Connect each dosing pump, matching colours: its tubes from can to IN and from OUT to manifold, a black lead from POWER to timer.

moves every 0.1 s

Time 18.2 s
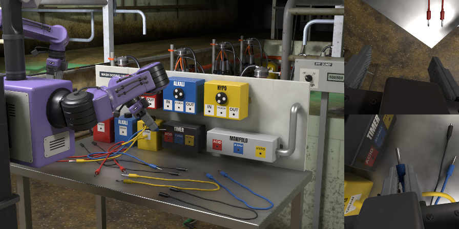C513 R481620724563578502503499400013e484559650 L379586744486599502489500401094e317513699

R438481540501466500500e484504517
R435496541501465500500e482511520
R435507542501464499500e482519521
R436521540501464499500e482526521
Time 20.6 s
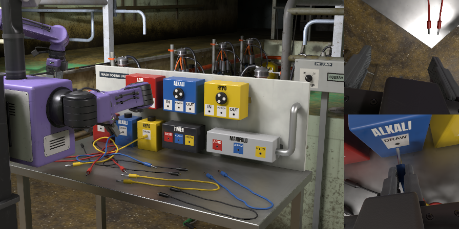C513 R440637759533577555585500448013e472577663 L379586744486599502489500401094e317513700

hold
R501500502
R503500504
R505500507e498504502
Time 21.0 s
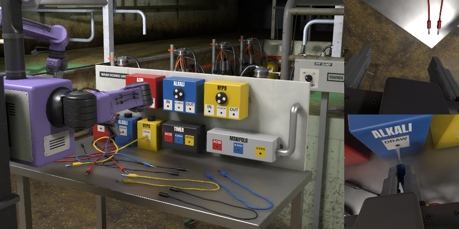C513 R441637760533577555585500448013e472577664 L379586744486599502489500401094e317513700

R506500509e497505502
R504500507
hold
hold
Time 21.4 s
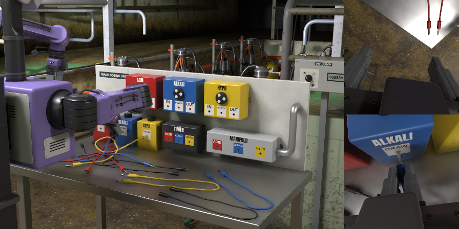C513 R442637762533577555585500448013e471579664 L379586744486599502489500401094e317514699

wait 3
R499499500
hold
hold
R502499505
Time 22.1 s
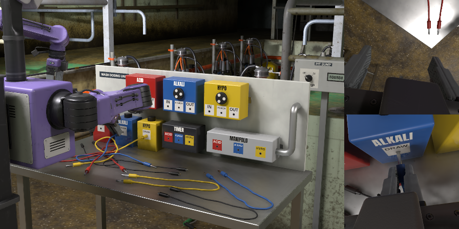C513 R442637762534577554585500448013e471578664 L379586744486599502489500401094e317514699

R505499510
R508499515
R509500517
R511500519
